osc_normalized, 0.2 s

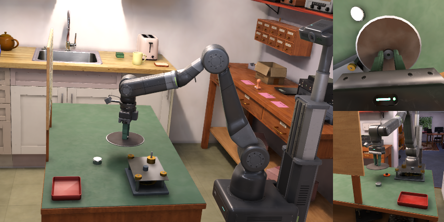R 578 -163 108, 0 1 -100, -28 -96 -1, 24. Base. Camera 733 1509 798, -18 -93 -32, -98 15 10

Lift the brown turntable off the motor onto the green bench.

[0.129, -0.228, -0.155, 0.000, 0.000, 0.000, 0.80, 0.000, 0.000, 0.000]
